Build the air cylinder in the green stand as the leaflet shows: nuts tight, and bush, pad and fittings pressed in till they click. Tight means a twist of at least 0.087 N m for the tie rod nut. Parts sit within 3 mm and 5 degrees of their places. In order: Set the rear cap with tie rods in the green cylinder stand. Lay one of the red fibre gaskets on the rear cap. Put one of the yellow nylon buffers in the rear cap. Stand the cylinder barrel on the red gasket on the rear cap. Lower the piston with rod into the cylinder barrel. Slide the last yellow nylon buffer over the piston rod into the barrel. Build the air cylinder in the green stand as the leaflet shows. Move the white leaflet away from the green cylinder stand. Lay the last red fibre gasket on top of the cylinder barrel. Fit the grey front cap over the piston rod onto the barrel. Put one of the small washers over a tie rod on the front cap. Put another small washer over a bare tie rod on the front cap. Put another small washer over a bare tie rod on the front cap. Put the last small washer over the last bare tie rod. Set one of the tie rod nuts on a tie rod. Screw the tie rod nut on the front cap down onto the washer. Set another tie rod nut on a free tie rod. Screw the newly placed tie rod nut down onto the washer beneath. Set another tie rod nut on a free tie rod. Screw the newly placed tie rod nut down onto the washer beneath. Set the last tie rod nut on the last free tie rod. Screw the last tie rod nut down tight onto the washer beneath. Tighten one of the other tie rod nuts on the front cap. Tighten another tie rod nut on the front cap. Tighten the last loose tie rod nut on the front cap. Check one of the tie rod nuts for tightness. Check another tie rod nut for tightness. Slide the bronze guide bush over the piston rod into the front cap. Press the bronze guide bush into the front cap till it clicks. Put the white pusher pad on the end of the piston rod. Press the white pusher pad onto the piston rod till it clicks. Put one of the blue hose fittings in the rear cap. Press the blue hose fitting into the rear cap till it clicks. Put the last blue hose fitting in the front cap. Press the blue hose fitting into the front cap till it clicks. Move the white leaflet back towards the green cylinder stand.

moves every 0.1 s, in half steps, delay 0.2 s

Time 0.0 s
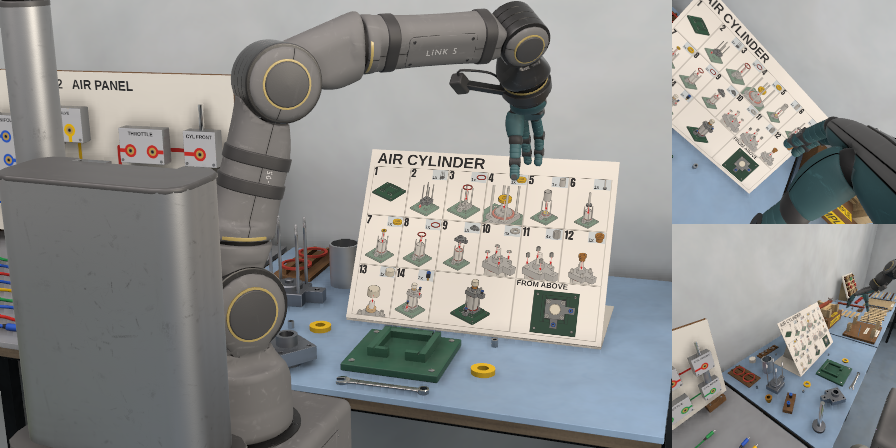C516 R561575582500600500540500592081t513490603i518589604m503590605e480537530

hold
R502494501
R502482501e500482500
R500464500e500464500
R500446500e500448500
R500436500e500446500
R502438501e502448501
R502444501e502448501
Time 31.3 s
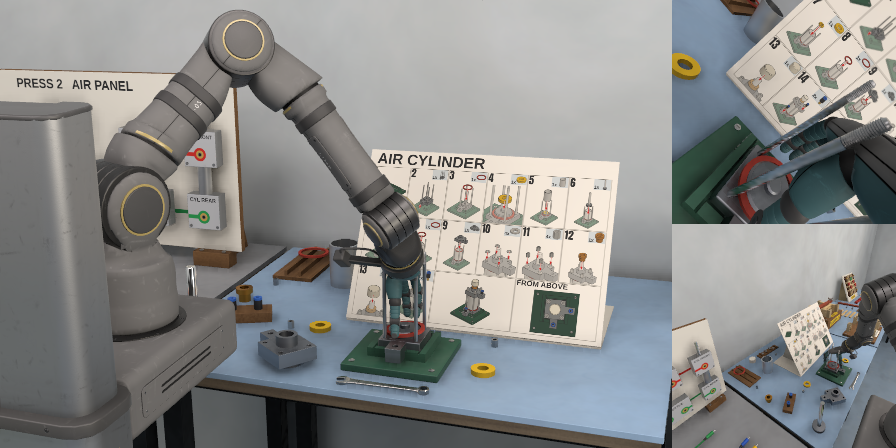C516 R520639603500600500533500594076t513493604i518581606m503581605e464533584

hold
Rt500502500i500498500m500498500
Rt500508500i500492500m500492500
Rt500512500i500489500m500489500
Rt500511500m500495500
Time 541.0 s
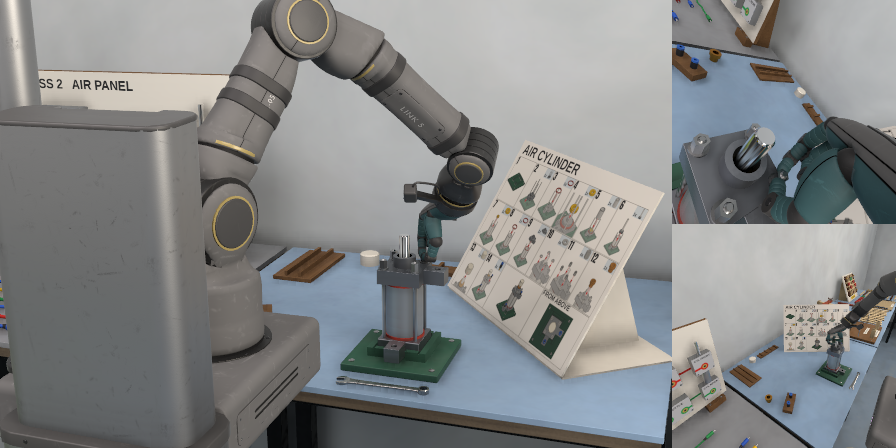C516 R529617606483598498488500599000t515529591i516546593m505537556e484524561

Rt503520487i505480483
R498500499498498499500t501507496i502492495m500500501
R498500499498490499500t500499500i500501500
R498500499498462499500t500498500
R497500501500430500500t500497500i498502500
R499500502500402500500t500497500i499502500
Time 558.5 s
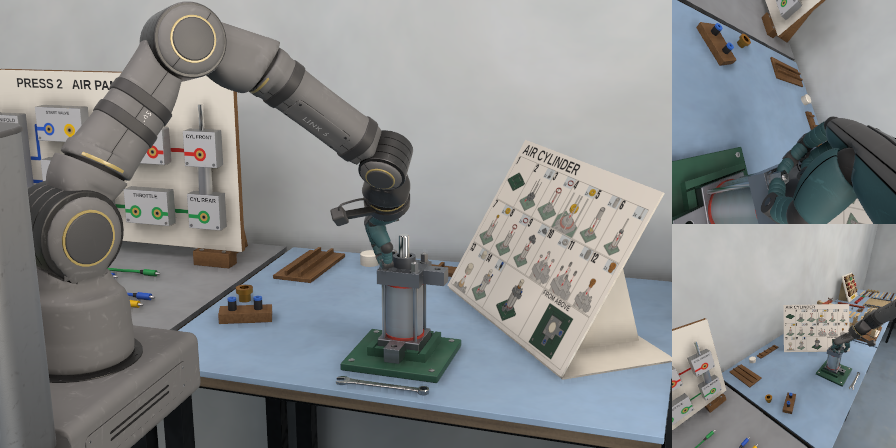C516 R513616600517598503484500599000t515528591i516546593m506537555e451527551

R500500500500584500500m500501499
R500500500500580500500
R500500500501570498500
R500500500501546498500
hold
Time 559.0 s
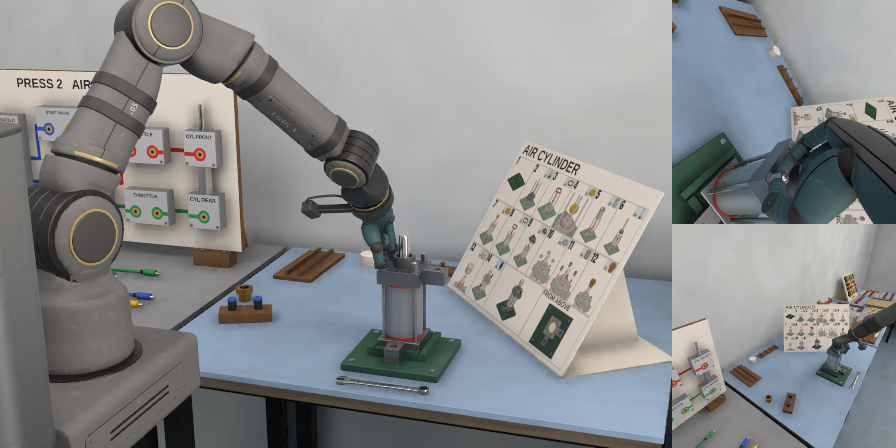C516 R514616599516599494533500594001t515528591i516546593m506537553e443523550

hold
R499500502
R499500502499502502500
hold
hold
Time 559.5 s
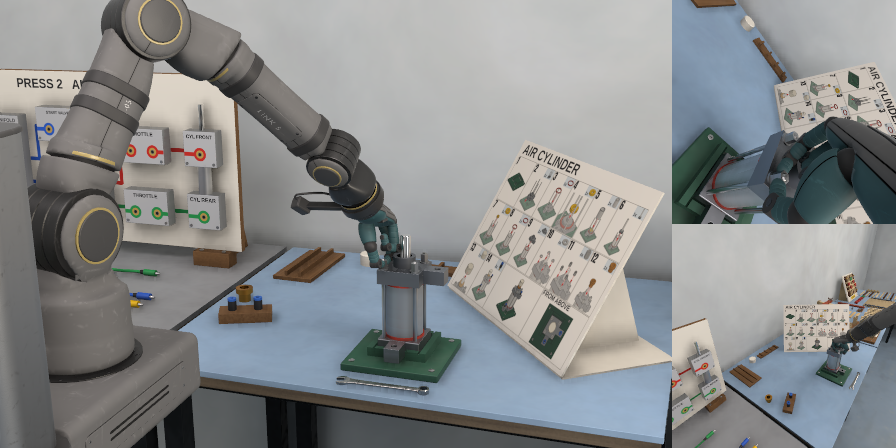C516 R514616599516598492551499586001t514529591i516546593m506538553e440522551

hold
R500500500500498500500t503520487i504480484
R500500500499490502500t501508496i501492495
R498500499497460501500t500499500i500501500e517506496
R498500499497426501500t500498500
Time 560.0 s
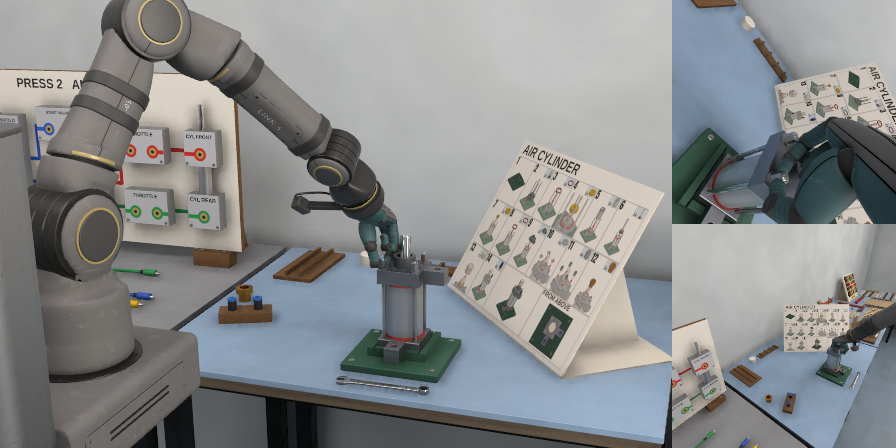C516 R514616599516598492551499586001t514529591i516546593m506538553e440522551

R498500499498394499500t500498500i500502500
R498500499500378500500t500498500i500502500
R500500500500376500500t500495499i500507499m500500501
R500502500501386503500t500494499i499508498m500499505
R502502501499422502500t500497500i499505499m500500505
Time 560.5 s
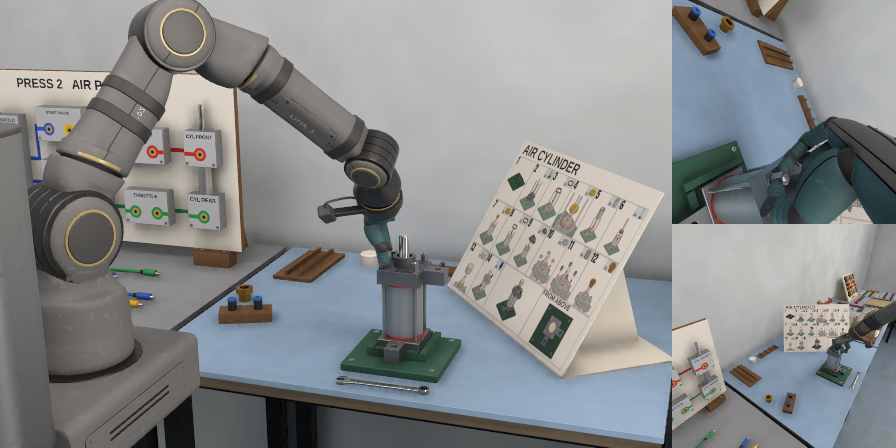C516 R513616599518598499499501600005t514526591i515549593m506538553e448525550

R500502500499460502500t500502500m500500505
Ri500499500m500500505
hold
hold
R502498501500498500500t500502500i500497500m499500502
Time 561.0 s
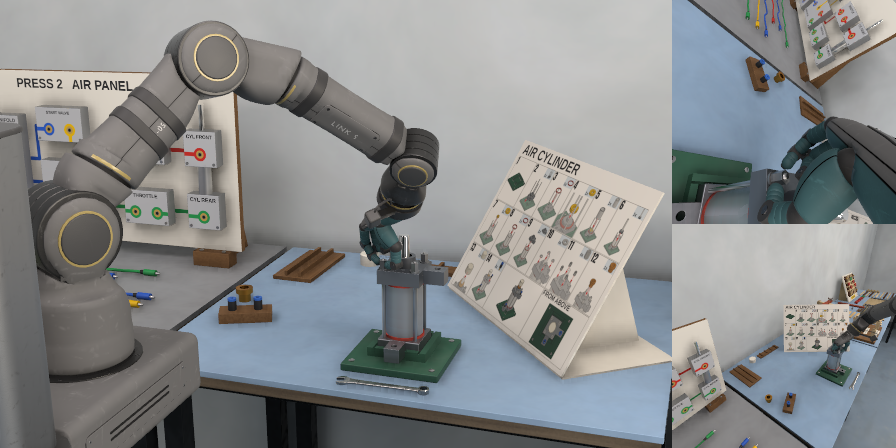C516 R513617600515598509447501585009t514524591i515555592m506537560e458533552

Rt500503500i500495500
R501498498500496500500t500503500i500495500
R500500500500496500500t500503500i500495500
R500500500500504500500i501495500
R500500500500514500500t501502500i501495500
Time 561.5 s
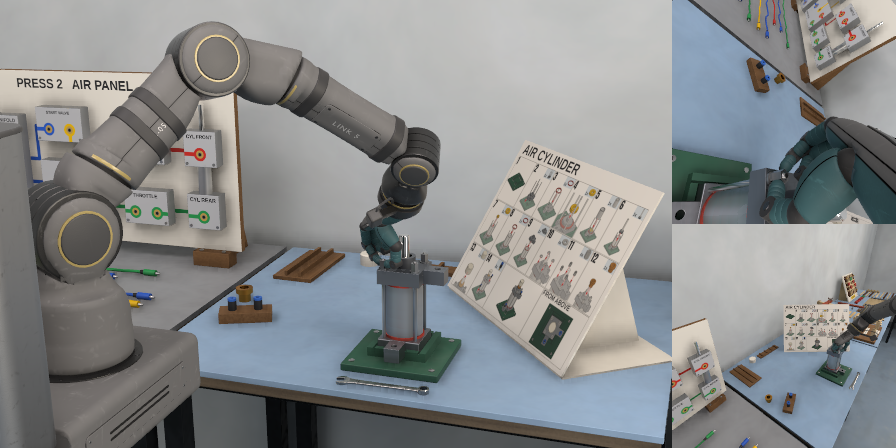C516 R513616600515598509446501584005t514527591i515551592m505537562e458533552

R500500500500532500500t500499499i500498499
R500500500500544500500t501509495i502491494m500500499e472476499
R500500500500554500500t503519488i504483486m500500497
R500498500500554500500t504525482i505478480
R500498500500540500500m501500497
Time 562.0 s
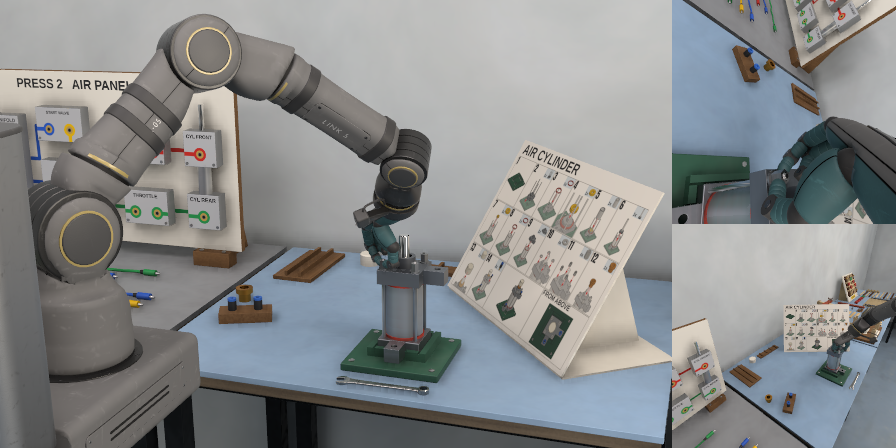C516 R513617600516598506462501593001t514528590i517547592m505537562e456531551

R500498500t504525483i505477480m501500497
hold
Rt504525482i506476479m500500497
hold
R500500500500504500500
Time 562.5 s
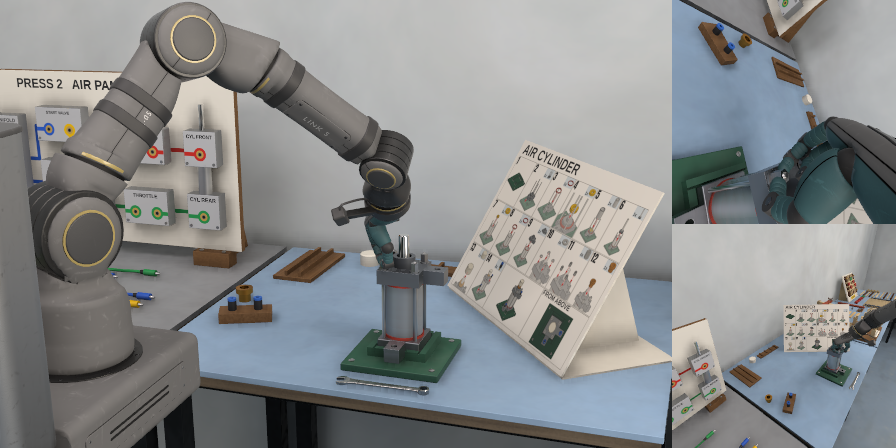C516 R513616599517598503483500599000t515529590i516547592m506537557e451527551

R500500500500528500500m500500498
R500500500500556500500
R500498500500578500500
R500498500500584500500m500501498
R500498500500580500500
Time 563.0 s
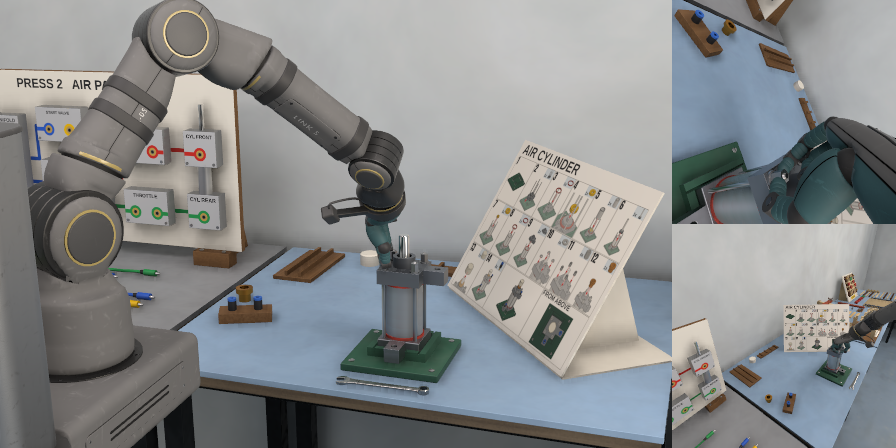C516 R514616599517598500502500600000t514529591i515547592m506537555e449526550

R500500500501572498500
R502498501501548498500
hold
hold
R500500500
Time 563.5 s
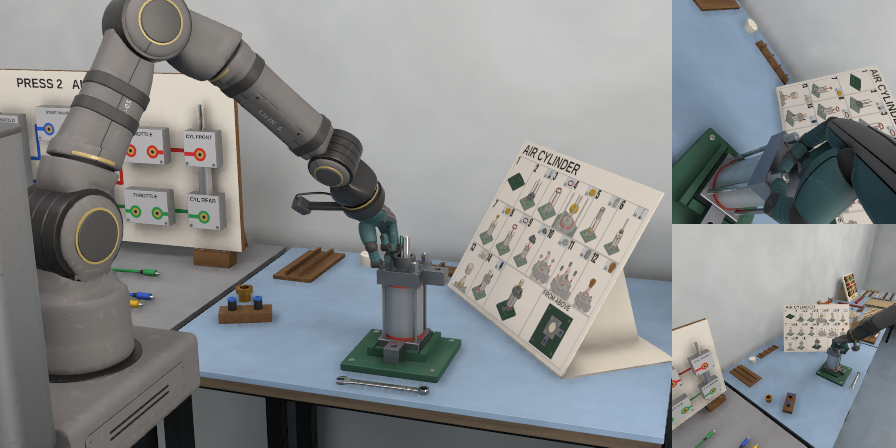C516 R514616599516598492550499586000t513529591i516547593m506538553e441522551

hold
hold
R500500500499498502500t504520487i504480484
R500500500499490502500t501508496i501492495
R498500499497458501500t500499500i500501500
R499500497497422501500t500498500e538514492
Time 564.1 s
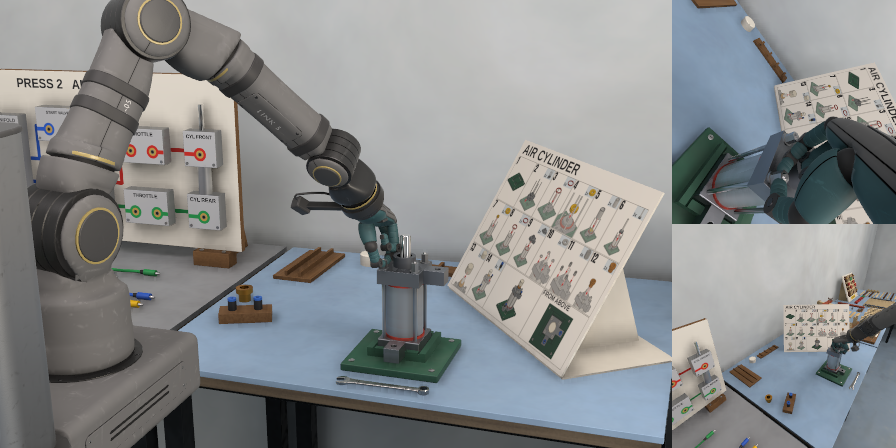C516 R514616599516598492550499586000t513529591i516547593m506538553e440522551

R499500497499386502500t500498500i500502500
R499500497499366502500t500497500i500502500
R497502501499364502500t500495500i499506499m500500502
R499502502500374500500i500507498m500499505
R499502502501416503500t501499499i499505498m500498506
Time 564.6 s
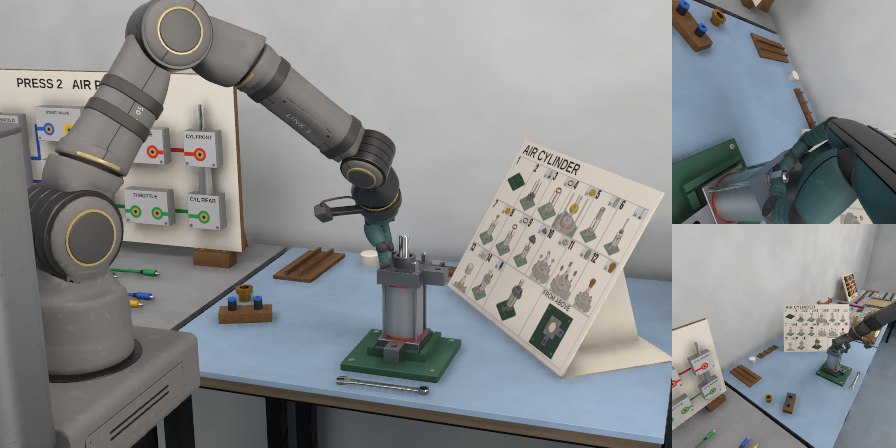C516 R513616599518598498505501600004t513527591i515549593m506538553e449526550

R500500500501456503500i500501499m500499506
Rm500500505
R500498500500498500500
R499500502
hold
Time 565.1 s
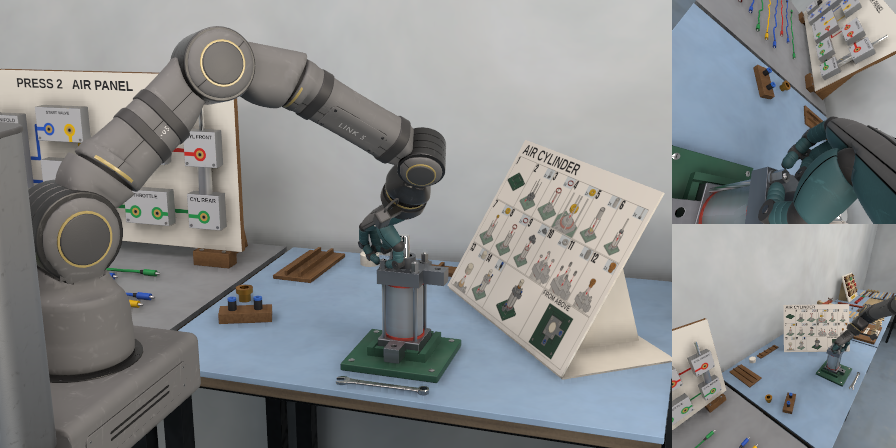C516 R513616600514599510439500580009t514524590i515555591m506536560e459535552

Rt501502500i500498500
R499500502500498500500t500504500i500496500
R501500503500496500500i500495500
R501500503500494500500i500495500
R500500500t500497500i500495500
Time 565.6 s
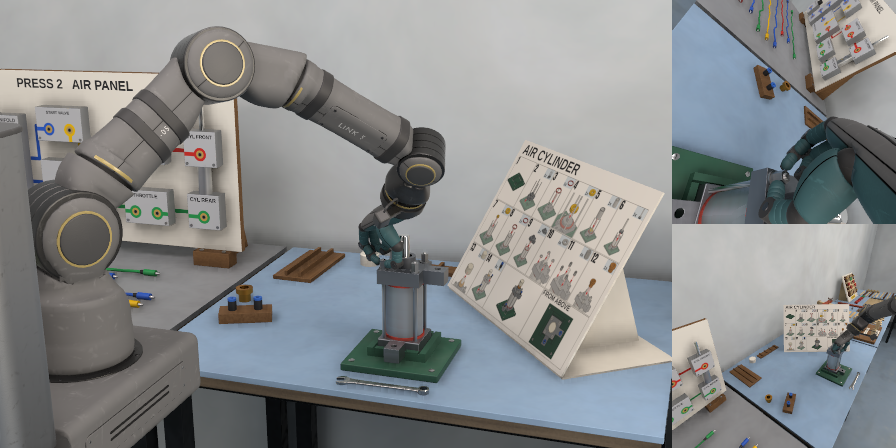C516 R513617600514598510439500579005t514526590i515552591m506537562e459535552

R500500500500504500500t500497500i500495500
R500500500500516500500i500495500
R500500500500532500500t501504499i501496498
R501500498500544500500t502515493i503488491m500500498
R501500498500554500500t503523486i505481483m500500497e466470498
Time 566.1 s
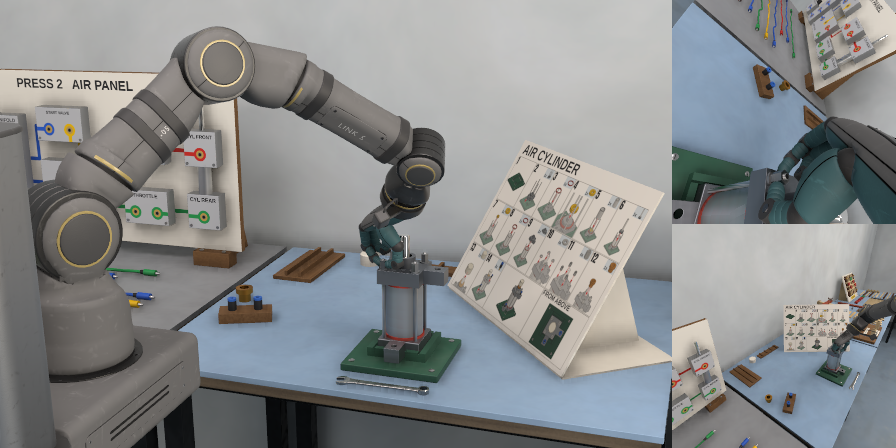C516 R513617600514598510440500580004t514525590i515547592m506537562e459535552

R503498499500554500500t504524484i506479481
R501498498500540500500t504523485i506479482m500500497
Rt504525483i506477480m500500497
Ri506477479
Rm500500497
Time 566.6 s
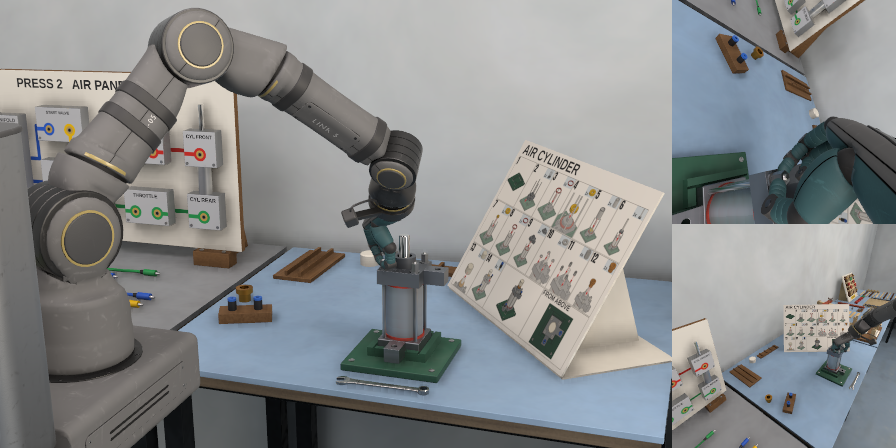C516 R513617600517599505472500596001t514528590i516546592m506537558e453529551

R500500500
R500500500500504500500
R500500500500518500500m500500498
R500500500500534500500
R500500500498544499500
R502500501498542499500m500501499
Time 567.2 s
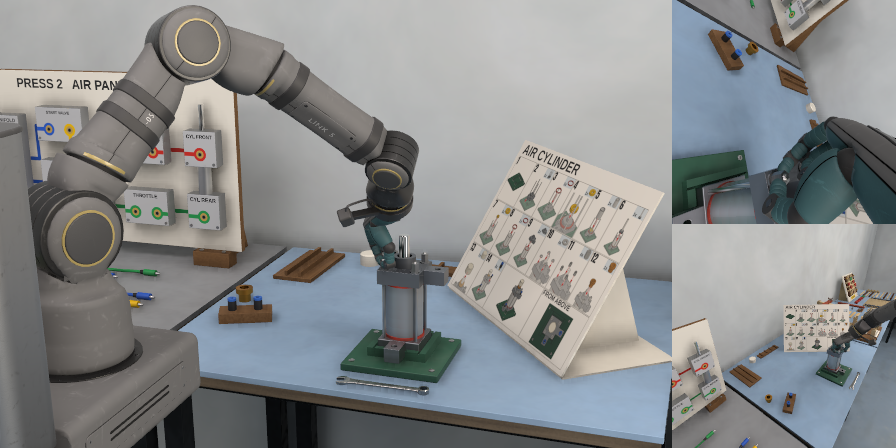C516 R513617600517599504476500597001t514528591i516546592m506537555e452528551

R500500500498528499500
R500500500500514500500
hold
hold
R500500500500514500500
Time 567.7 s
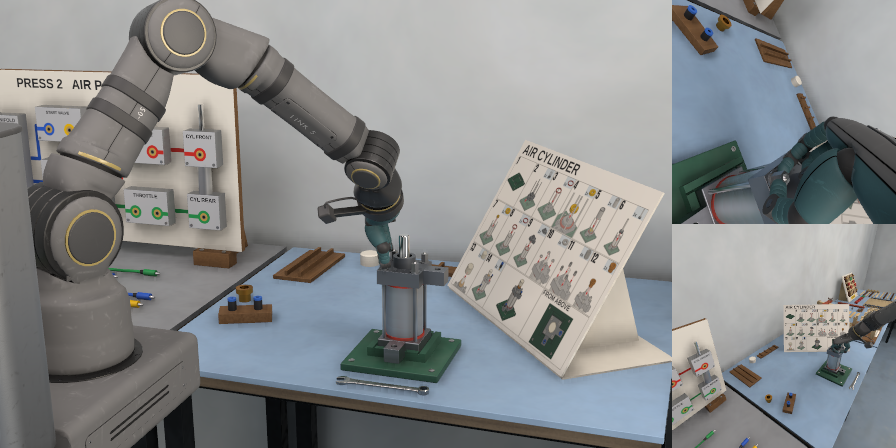C516 R513617600517599500501500600001t514528591i516546592m506538553e448525550

R500500500500526500500
R500500500501534498500
R500500500500532500500
R500500500498522499500
hold
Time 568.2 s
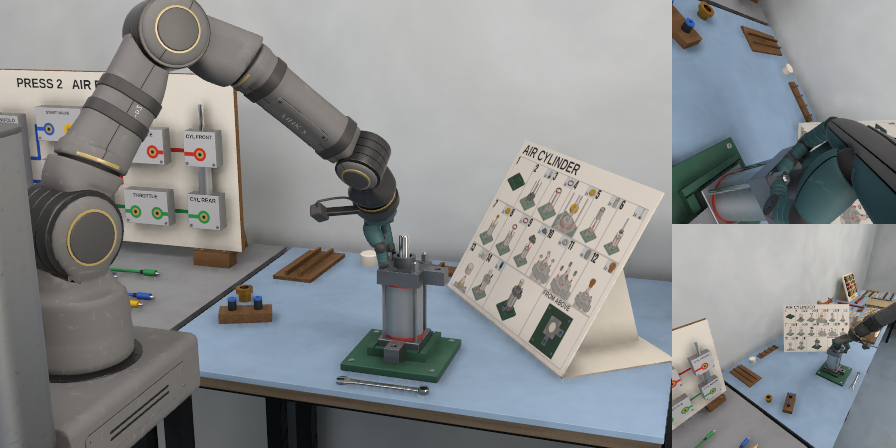C516 R513617599517598498515500599001t513528591i516547592m506538553e446524550

hold
R500500500
R500500500500500500500
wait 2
R500500500500514500500
R500500500500528500500
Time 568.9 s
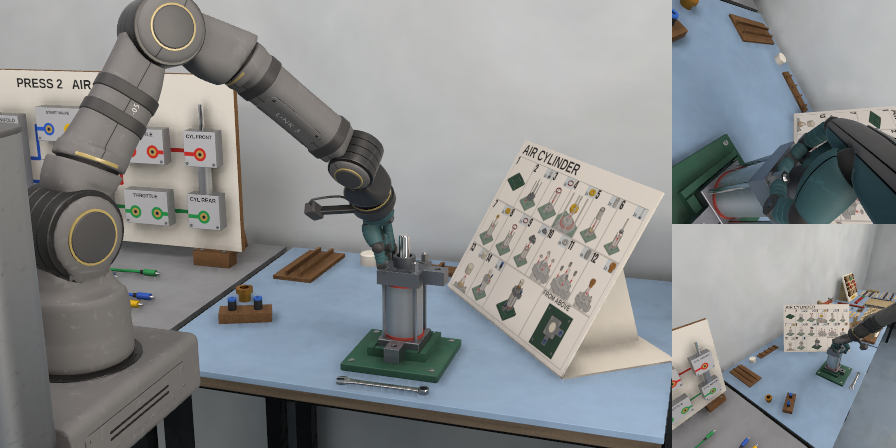C516 R513617599517598496522500598001t513528591i516546592m506538553e445523550

R500500500500536500500
R500500500500532500500
R500500500500522500500t506525481
hold
hold
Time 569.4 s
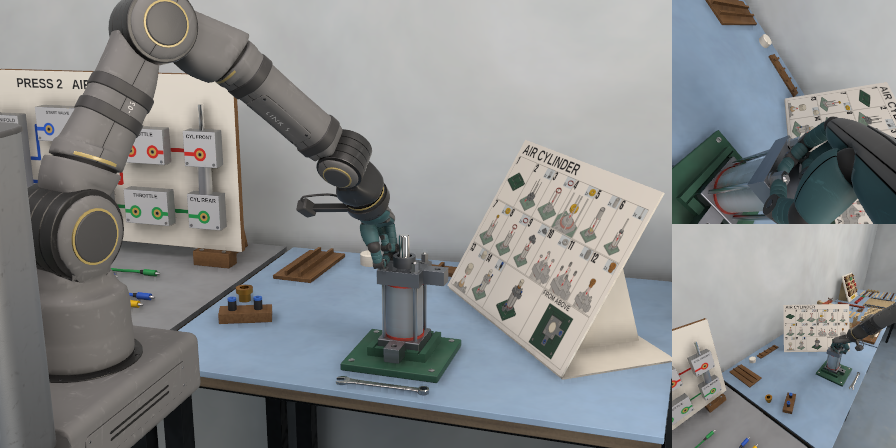C516 R514617599516598493539500592001t513528591i516546592m506538553e443523550

hold
R500500500498496499500t504520487i504481485
R500498500498486499500t501507496i501492496
R499500497498454499500t500499500i500501500
R499500497500422500500t500498500
R499500497500408500500t500498500i500502500
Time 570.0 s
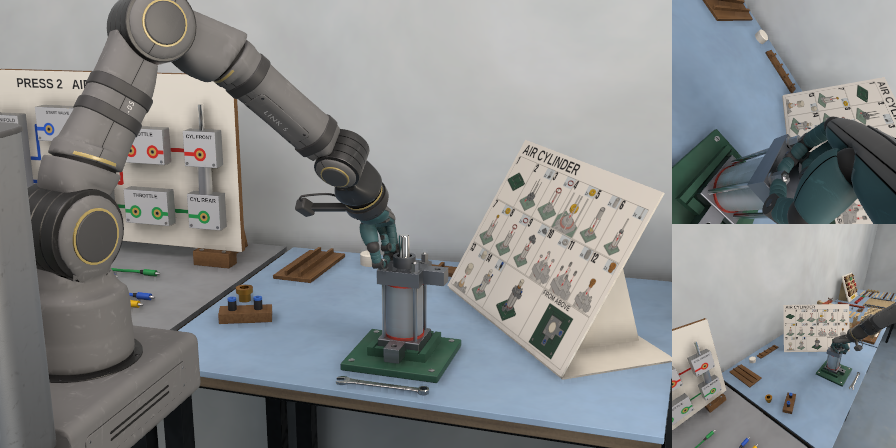C516 R514617599516598493539500592001t514528591i515546592m506538553e442522551

R499500497500412500500t500497500i500502500
R499500497500420500500t500495500i499507499m500500501
R498500499499420502500t501498500i499507499m500499505e544538514
R501500503499408502500i499505499m500498506
R500500504499400502500t501501500i500501500m500499506
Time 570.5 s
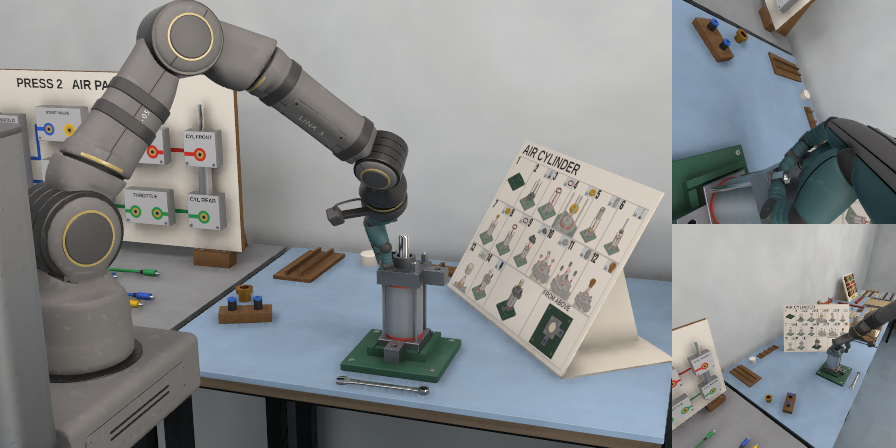C516 R513617599518598503482501598007t513525591i515550592m506538553e451527550

R501500503500422500500i500499500m499500505
Rt500501500
hold
Rm500500501
hold
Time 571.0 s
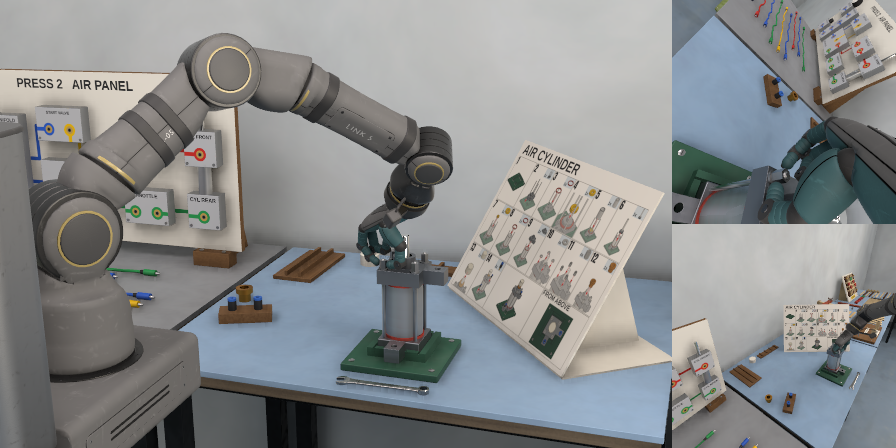C516 R513617600513598512430501571009t514524591i515554592m505536561e461537553

R499500502499498502500t500502500i500497500m500500501
R499498502499490502500t500504500i500495500
R499500502500484500500i501495500
R500500500500482500500i501495500
Rt500497500i501495500
R499500502500502500500i500495500
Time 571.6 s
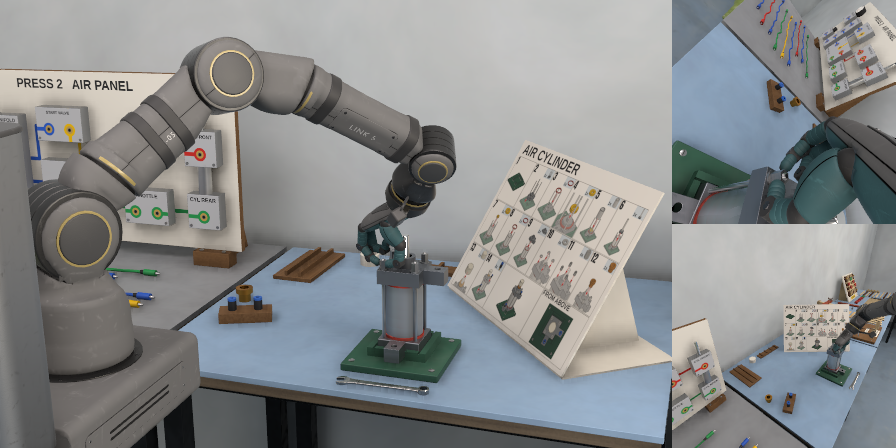C516 R513616600512599512427501569005t514527591i515552592m505536562e462538554

R499500502500516500500i500495500
R500500500500532500500t501505498i501495497
R503498499500546500500t502517492i503487490m500500498
R503500499500554500500t503525484i505481482m500500497
R503498499500554500500t504525483i505479480
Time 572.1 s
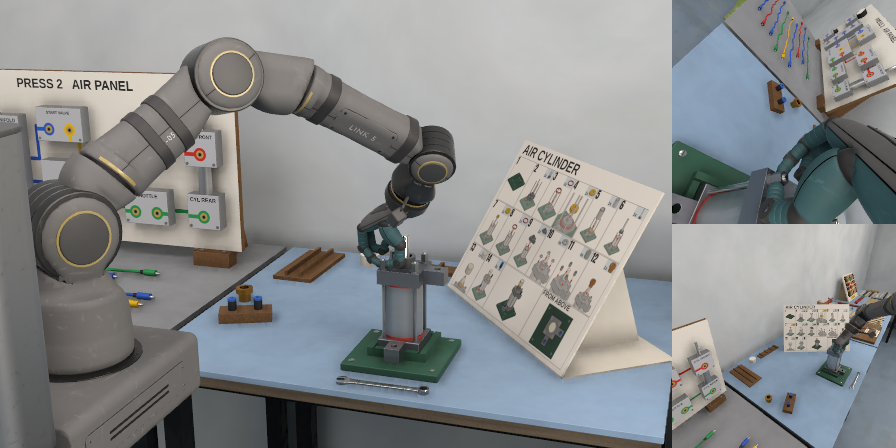C516 R513617600512599512428500570003t514525591i516546592m505536562e461538553

R501498498500538500500i505478481m500500497
R501498498500520500500t504521487i504481485m500500497
Rt505523485i505479483
Rt505525482i505477479m500500497
R500500500t505526481i506476478
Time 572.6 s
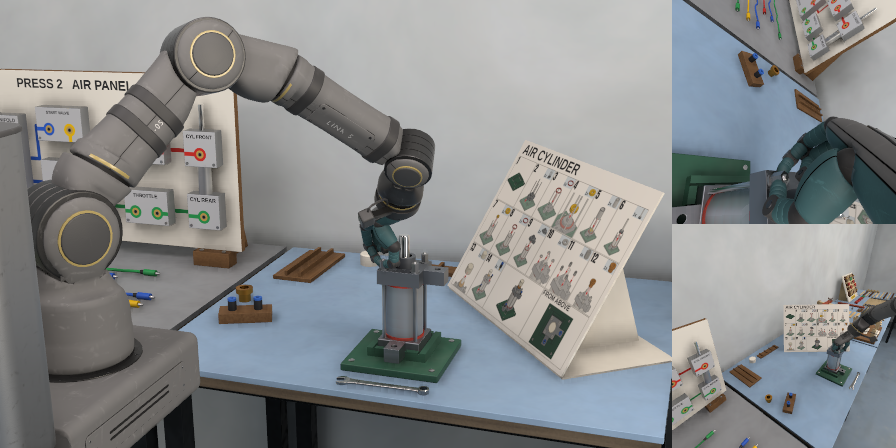C516 R513617600515599508453500589001t513528591i516546592m505536559e457532551

R500500500500502500500m500500497
R500500500500514500500
R500500500500526500500m500501498
R500500500500532500500
R500500500501528498500
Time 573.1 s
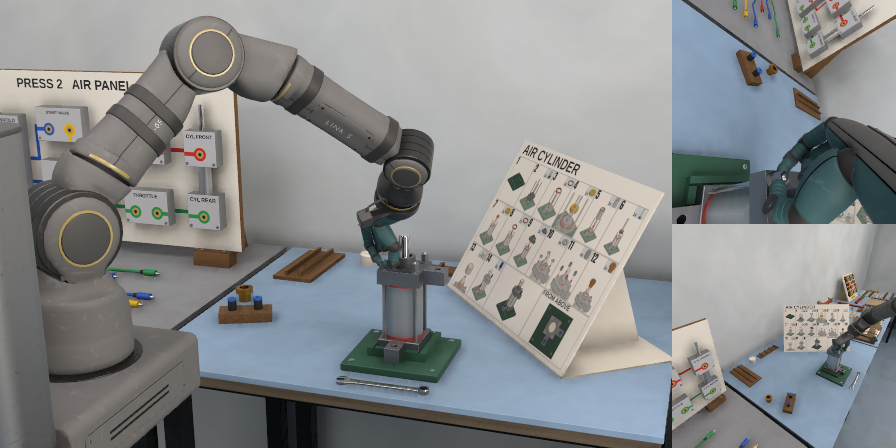C516 R513616600515599508455500589001t514528591i516546592m505536555e456531551

R500500500500518500500
hold
R502500501498504499500
hold
hold
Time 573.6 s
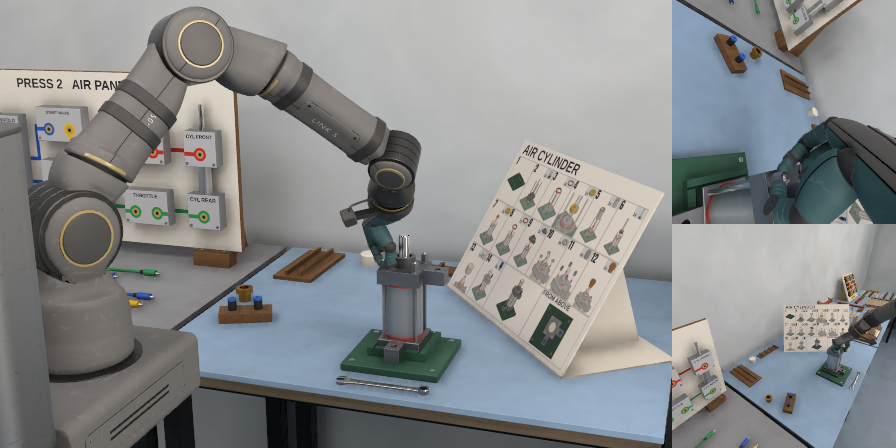C516 R513616600516599505472500596001t513528591i516546593m505537553e453529550

R500500500500500500500
Rt505521486i505481484
Rt502508496i502492496
R500500500500496500500t500499500i500501500
R500500500500488500500t500498500
R498500499500480500500t500498500i499502500e509512510
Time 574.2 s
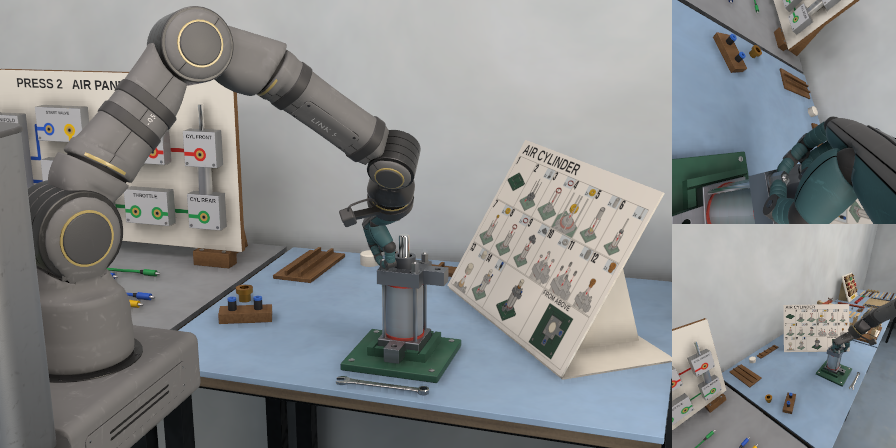C516 R513616600517598505473500596001t513528591i516546593m505537553e453528550

R500500500500472500500t500497500i499503500
R500500500500466500500t500495499i499508499m500500501
R500500500500466500500t501496499m500499505
R500500500500468500500t501500499i499504499m500499506
R500500500t501502500m500499506
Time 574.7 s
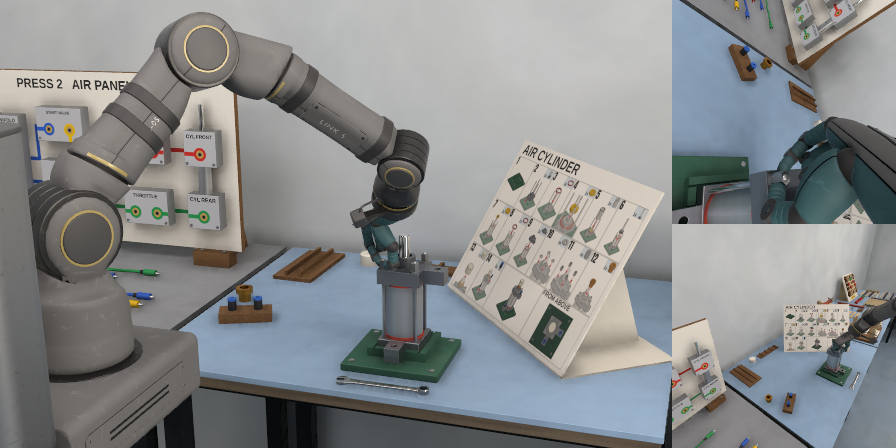C516 R513616600516598507461500592006t513525591i516549593m505537553e455531552

R500500500500490500500m500500505
hold
hold
hold
R502498501500510500500t501504500i501495500
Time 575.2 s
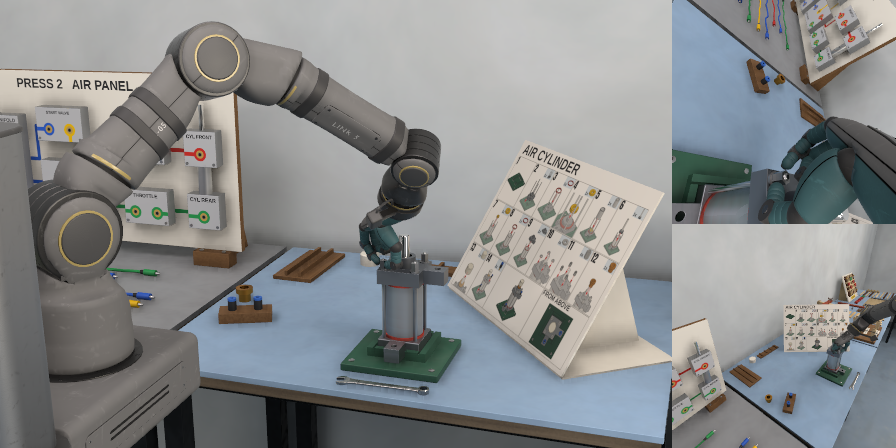C516 R513617600515598509446500584009t514524590i515554592m505536561e458533552

R502498501500518500500
R502498501i500495500
R500500500500506500500t500502500i500495500
R500498500500506500500t500497500i501495500
R500500500500516500500i501495500
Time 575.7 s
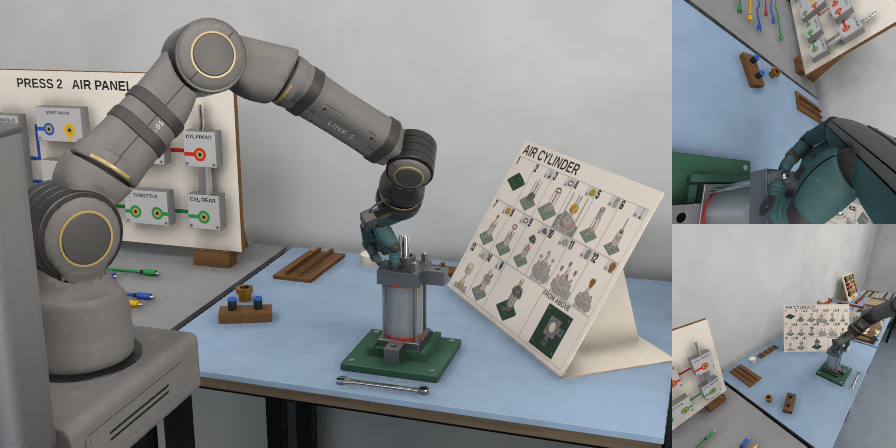C516 R513617600515598508452500588003t515527591i515550592m505536562e457532552

R500498500500532500500t501504498i501496498
R501500498498546499500t502516492i503487490m500500498
R503498499500554500500t503524485i504481483m500500497
R502500501500554500500t503522486
R502498501500538500500t503520488i504482486m500500497
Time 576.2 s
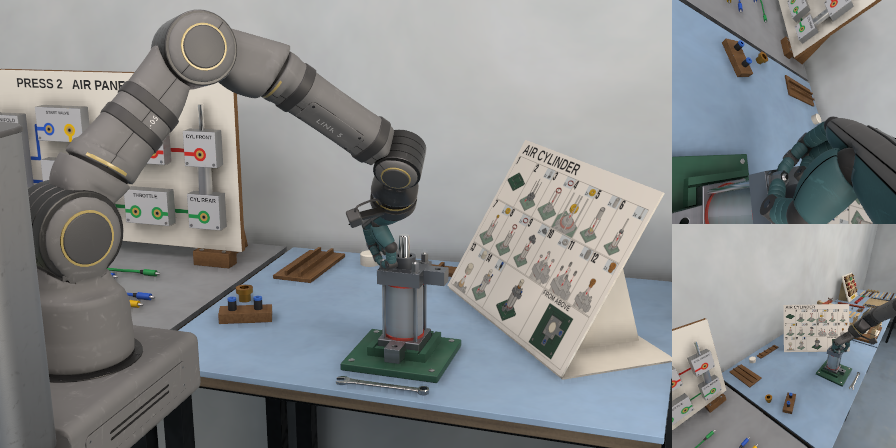C516 R513617600516598506466500594001t515527590i516546592m505536562e454530551

Rt504518490i504483488m500500497
Rt505521487i504481485
Rt506523484i505479482m500500497
Rt506525482i506477480
Rt504521487i504481485
Rt501508497i501493496m500500501
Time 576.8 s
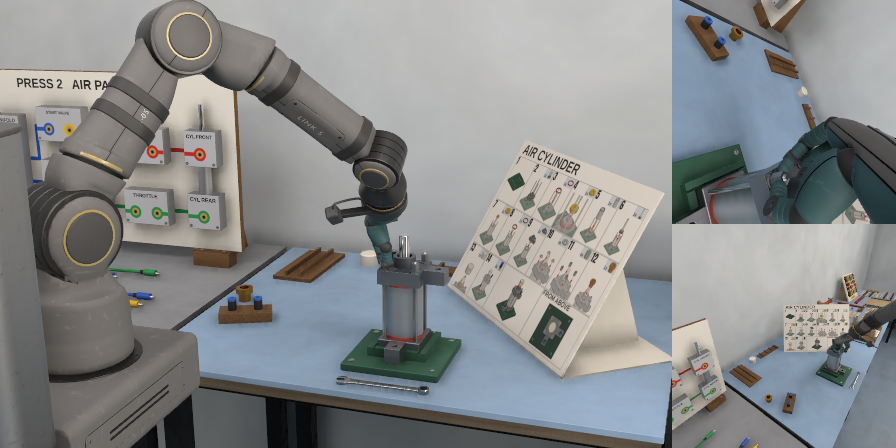C516 R513616600517599501491500600001t513528591i516547592m505536556e450526550

R502500501500498500500t500499500i500501500
R502500501500494500500t501498500
R500500500500490500500t501497500i500502500
Rt501497500i500503500
Rt500495500i499507499m500500501
Rt501497499m500500504
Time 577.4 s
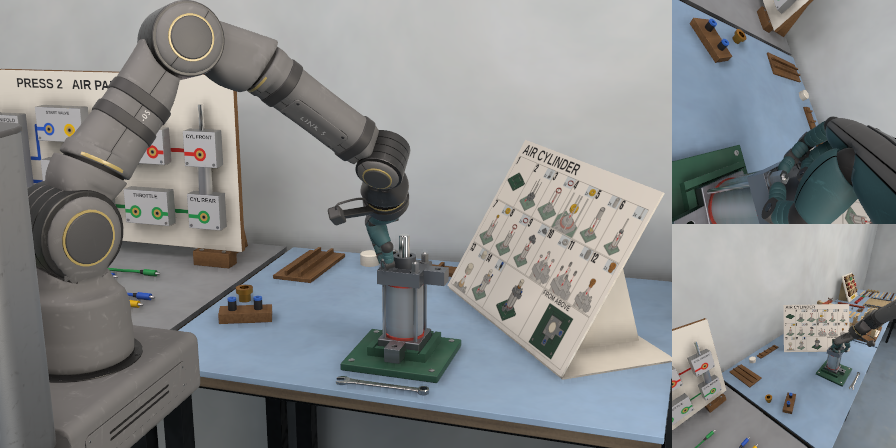C516 R514616600517598502487500599004t513525591i516548592m505536556e451527550

Rt501500500m500500505
Ri500501500
R500496500t501502500m500500503
R500482500
R500464500
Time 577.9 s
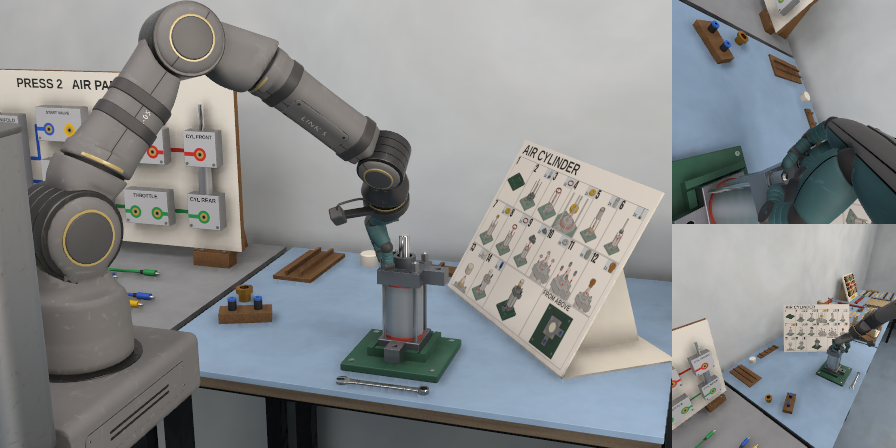C516 R513616600517598502486500599010t514523591i515555591m505536561e451527550

R502450501
R502444501
R510434498499508506500
R518428494498518514500
R528436490499528523500
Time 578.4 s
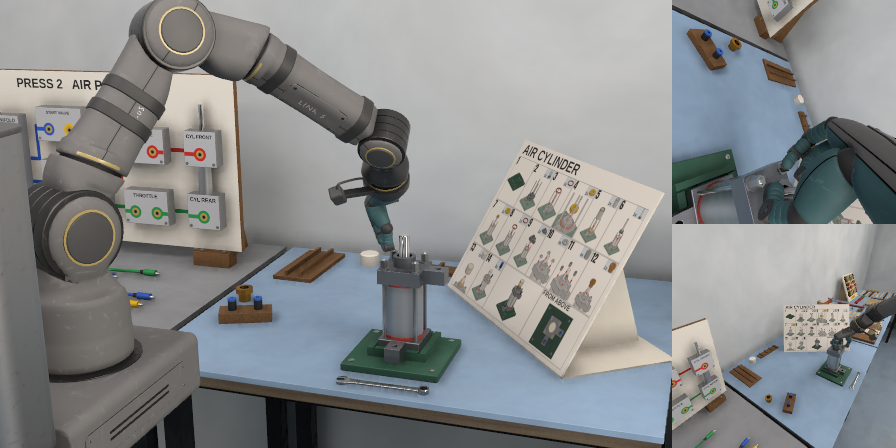C516 R514609600517598502486500599009t514524591i515554591m505536562e448525549

R533456488499534528500
R537484485500538530500
R539504486502538531500
R537532485504536530500
R535556485506534527500
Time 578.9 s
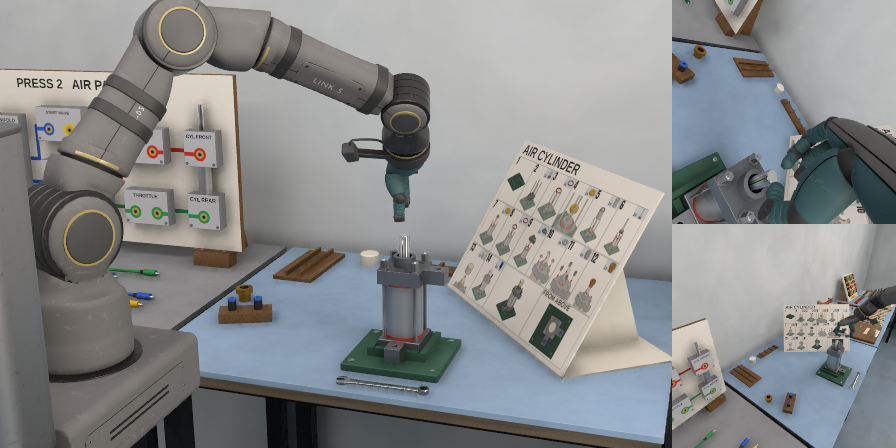C516 R519598597499600500508500600008t514524591i515554591m505536562e449525549

R524570489505526519500
R514570493
R505548498502506505500e515520511
hold
hold
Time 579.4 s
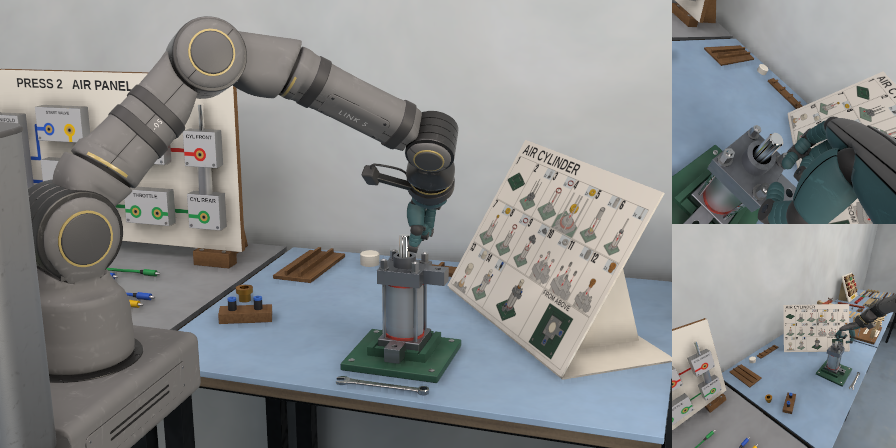C516 R524608595484599504527500596008t514524591i515554591m505536562e457532551

hold
hold
R500502500498512499500
R500506500498524499500
R500508500501536498500
R501508498501540498500
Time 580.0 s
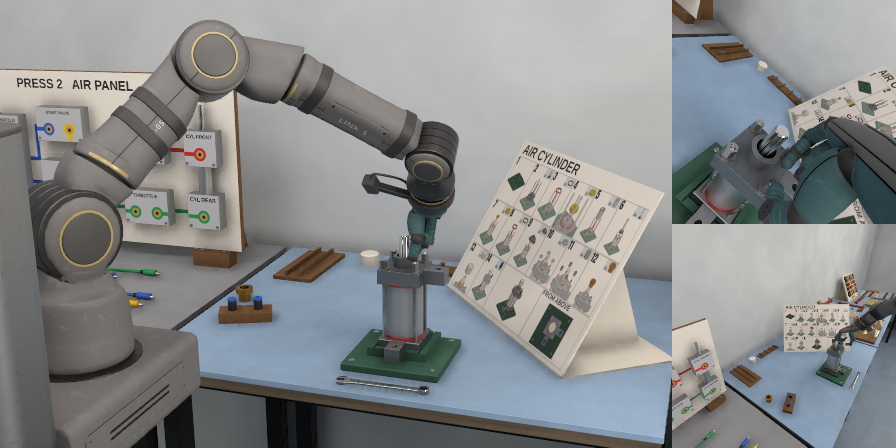C516 R524612595483598505531500595008t514524591i515554591m505536562e458533552

R500508500500540500500
R501512498500538500500
R500518500500526500500
R500520500
R499516502500504500500
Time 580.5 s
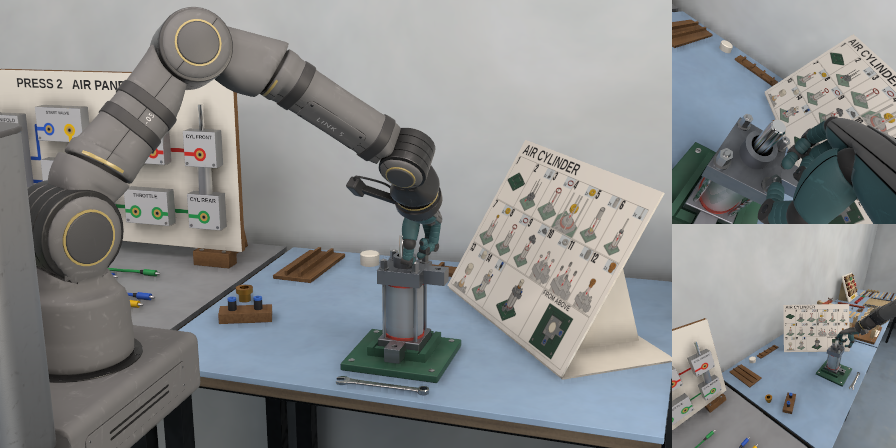C516 R525614595486599510557500582008t514524591i515554591m505536562e453529552

hold
hold
hold
R501500498500504500500t500502500i500497500
Rt500504500i500495500
hold
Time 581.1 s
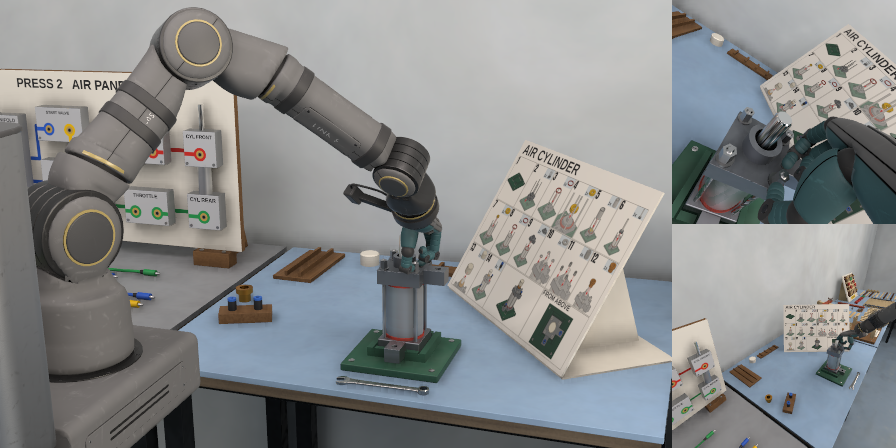C516 R525617595486599510560500580008t514524591i515554591m505536562e453529552

R500500500t500503500i500495500
R500500500500506500500t500502500i500495500
R500500500500514500500t500502500i500495500
R500498500500530500500t501502498i501496498
R498500499500544500500t502513492i503487491m500500498
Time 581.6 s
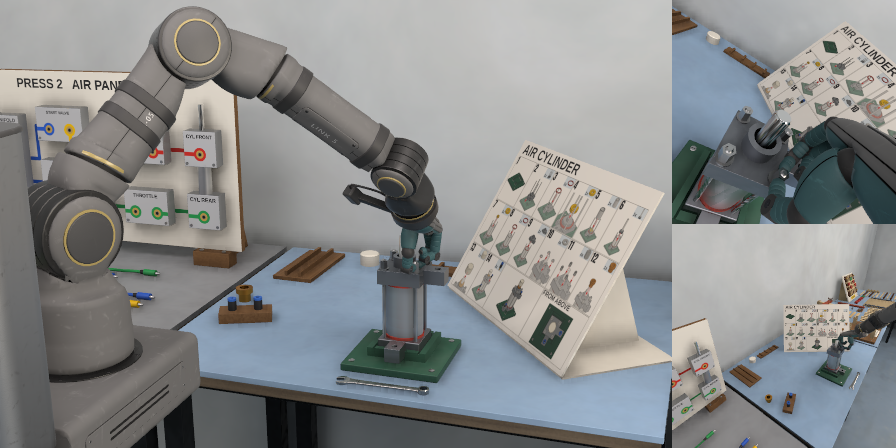C516 R525617594487599511562500578002t514528591i515548592m505536562e453529552

R498500499500554500500t503521485i505480483m500500497
R498500499500556500500t504524483i506478480
R500498500500540500500t505525482i506476479m500500497
R500500500m500500497
hold
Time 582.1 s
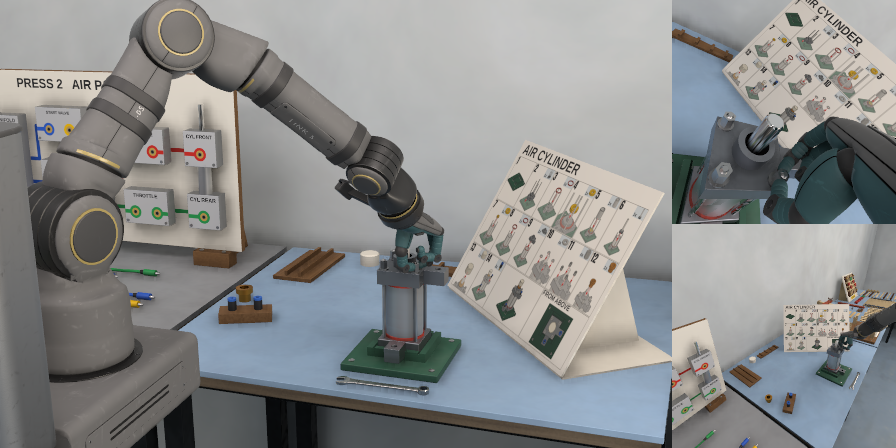C516 R524617595491598515585500553000t513529590i516548592m505536559e447526553

Ri506476478m500500497
hold
Rt505520486i504480484
R500502500498498499500t502508496i502492496m500500501
R500502500498496499500t500499500i500501500
R500502500500492500500t499498500
R501500503500492500500t500497500i499502500
